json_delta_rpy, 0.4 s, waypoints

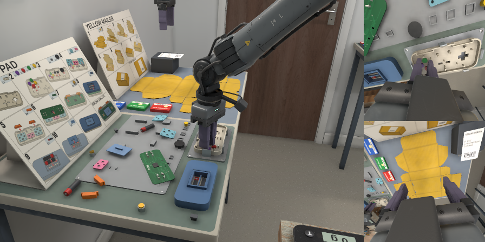R 370 -268 257, 0 0 -100, 0 -100 0, 94. L 116 223 29, 0 0 -100, -43 -90 0, 17. Base. Camera 9 964 470, 21 -87 -45, -97 -24 0

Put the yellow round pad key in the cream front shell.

{"right": {"position": {"x": 0.2, "y": 0.1, "z": -0.1}}, "left": {"position": {"x": 2.6, "y": -2.9, "z": 16.1}}, "base": {"forward": -0.1, "left": -0.3, "turn_left": 0.0}}
